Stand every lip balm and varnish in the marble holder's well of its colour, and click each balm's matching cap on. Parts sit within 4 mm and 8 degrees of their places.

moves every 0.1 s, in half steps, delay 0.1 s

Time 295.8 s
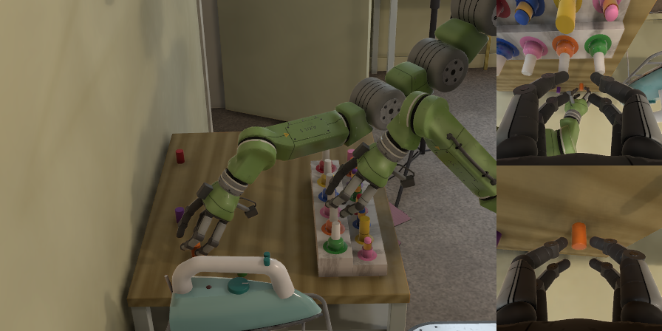C531 R459722554439578484525500403029t519477646i518522646m482523646r482478646e566669600 L538698549438578507489500401029t518523646i518477647m482478647r482522647e635698534

Rt500502500i500498500m500498500r500502500
R501500501t500508500i500495500m500495500r500504500
Rt500509500r500504500
Rt500504500i500495500m500495500r500504500
R503498500t500503500i500495500m500495500r500504500
Rt500499500i500500499m500495500r500504500
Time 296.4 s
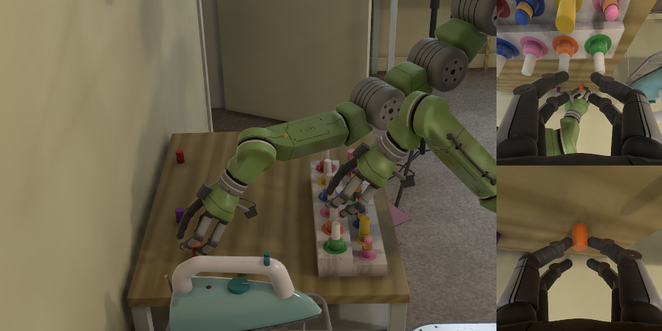C531 R459722554439578484525500403019t519484647i518519647m482518646r482482646e566669600 L538698549438578507489500401029t518523646i518477647m482478647r482522647e635698534

R501498501t500501500i500498500m500499500r500501500
Rt500506498i500491497m500494498r500506498
Rt500511496i500484495m500488495r500512495
Rt500513494i500481492m500484493r500516493
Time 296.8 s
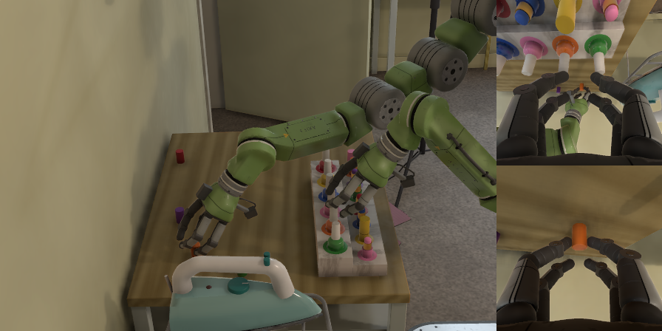C531 R459722553439578484526500403017t519484647i518517647m482513646r482487645e566669600 L538698549438578507489500401029t518523646i518477647m482478647r482522647e635698534

R506496503m500489495
R514482511501504501500t500514494i500481492m500492496
R529466522501506501500t500514495r500508497
R555458538500512500500
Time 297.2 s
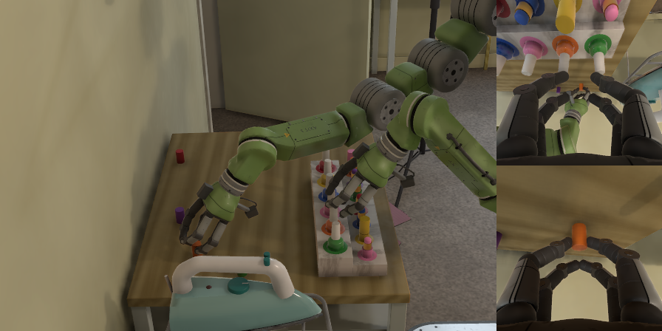C531 R461720555439578485524501403015t519485646i518516646m482506643r482494643e569672601 L538698549438578507489500401029t518523646i518477647m482478647r482522647e635698534

R577456553500518500500
R587458562500520500500
R588460564500520500500
R588464564500522500500
